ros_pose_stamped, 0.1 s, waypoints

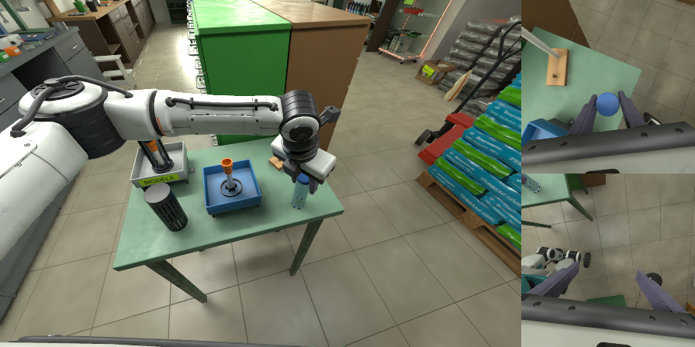R 251 -435 1111, 0 0 -100, 0 -100 0, 128. L 478 -104 943, 25 -23 -94, -66 -75 1, 47. Base. Camera 149 3 1344, 67 3 -74, 4 -100 0
right_pose: {position: {x: 0.2508, y: -0.4354, z: 1.1109}, orientation: {x: -1.000, y: 0.000, z: 0.000, w: 0.000}}
right_gripper: {position: 0.1280}
left_pose: {position: {x: 0.4783, y: -0.1039, z: 0.9432}, orientation: {x: 0.922, y: -0.345, z: 0.162, w: 0.065}}
left_gripper: {position: 0.0465}
base: {forward: 0.0000, left: 0.0000, turn_left: 0.000}

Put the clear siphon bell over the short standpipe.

right_pose: {position: {x: 0.2509, y: -0.4353, z: 1.1108}, orientation: {x: -1.000, y: 0.000, z: 0.000, w: 0.000}}
left_pose: {position: {x: 0.4783, y: -0.1038, z: 0.9436}, orientation: {x: 0.924, y: -0.340, z: 0.163, w: 0.060}}
left_gripper: {position: 0.0324}
base: {forward: -0.0004, left: 0.0000, turn_left: 0.000}
